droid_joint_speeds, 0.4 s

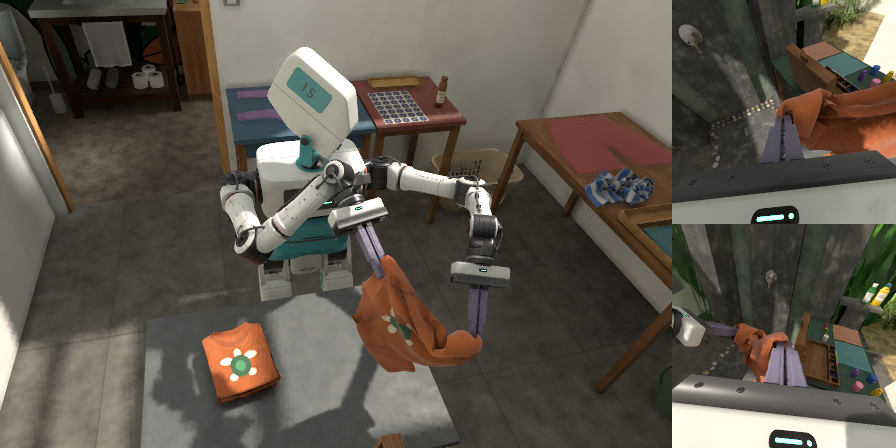R joints 96 -3 -45 86 29 -101 -134, 590 52 1298, 89 20 -42, 21 -98 0, 3. L joints 106 46 -83 73 87 -59 10, 716 258 1169, 75 -28 -61, -34 -94 0, 3. Torso joints 323. Base. Camera 1205 -251 2069, -70 21 -68, 24 97 6

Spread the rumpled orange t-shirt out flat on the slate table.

[0.11, -0.09, 0.02, -0.22, 0.06, -0.09, -0.01, 0.96, -0.20, 0.08, -0.09, 0.44, -0.30, 0.15, 0.43, 0.99, 0.000, 0.000, 0.000, 0.000]
